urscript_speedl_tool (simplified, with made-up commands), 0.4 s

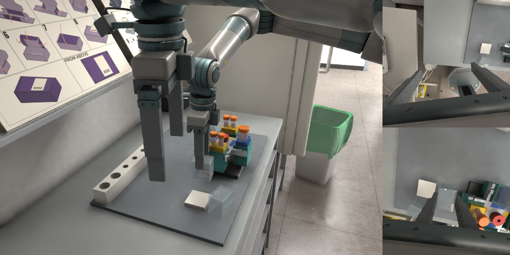R 21 474 732, -1 100 0, 30 0 95, 43. L -44 254 428, 0 100 0, 16 0 99, 128. Base. Camera 1484, -1 45 89, 100 2 0

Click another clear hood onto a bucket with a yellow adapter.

right: speedl(in_tool([-0.022, 0.059, -0.215, -0.09, 0.06, 0.08]), a=5)
right: rq_move(189)
left: speedl(in_tool([-0.001, 0.000, 0.000, 0.00, 0.00, 0.00]), a=5)
left: rq_move(0)
set_base([0.000, 0.000, 0.000])
